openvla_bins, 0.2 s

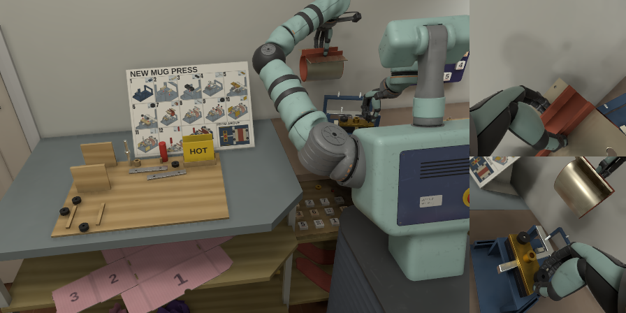R 435 -128 1189, 3 84 54, -32 -51 80, 17, tips 13 22 105, 19 52 106, 4 50 105. L 298 -362 1255, 3 84 55, 12 54 -83, 46, tips 13 -8 104, 18 -66 105, 3 -67 105. Base. Camera 688, -3 -84 -54

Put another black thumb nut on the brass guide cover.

128 130 130 128 133 131 4 128 128 128 128 128 128 128 128 128 128 128 128 128 128 128 97 128 128 128 128 128 128 128 128 128 128 128 128
